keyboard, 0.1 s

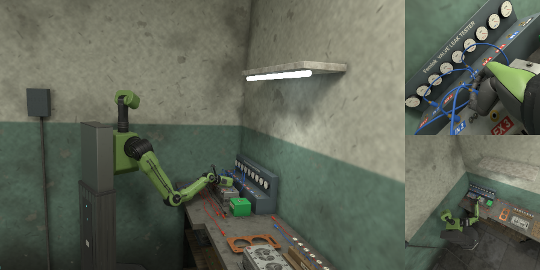R 226 605 1770, 33 31 89, 92 12 -38, 1, tips 15 35 106, 19 56 110, 6 46 62, -10 44 55. Base. Camera 1513, 1 16 99, 100 -5 0

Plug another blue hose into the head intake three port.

> d1 s1 k1 x1
